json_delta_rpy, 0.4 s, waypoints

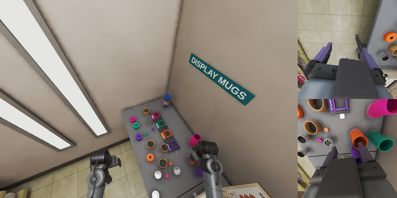R 354 -353 1007, 8 3 -100, 22 -97 -1, 68. L 432 167 1010, 0 0 -100, 0 -100 0, 94. Base. Head -15 48. Camera 236 -20 1798, 64 -17 -75, -25 -97 0

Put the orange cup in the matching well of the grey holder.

{"right": {"position": {"x": 4.3, "y": -46.6, "z": -12.0}, "rotation": {"roll": -1.5, "pitch": 4.5, "yaw": 3.2}}, "left": {"position": {"x": -0.4, "y": -0.2, "z": 0.0}}, "base": {"forward": 0.1, "left": -0.1, "turn_left": 0.0}}
